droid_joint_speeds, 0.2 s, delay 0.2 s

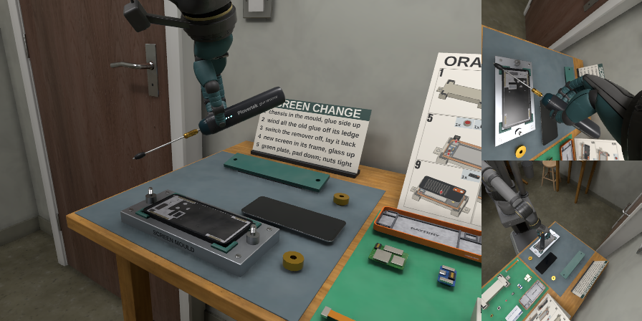R joints 29 16 49 100 -2 44 -48, 489 135 177, 8 -28 -96, 49 85 -21, 21, tips 12 22 104, 20 55 105, 5 55 106. Torso joints 515. Base. Camera 254 -271 286, 52 78 -34, 83 -55 2

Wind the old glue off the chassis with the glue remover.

[-0.27, 0.53, 0.05, -0.13, -0.05, 0.19, -0.22, 0.93, 0.000, 0.000, 0.000, 0.000, 0.000, 0.000, 0.000, 0.000, 0.000, 0.000, 0.000, 0.000, 0.00]
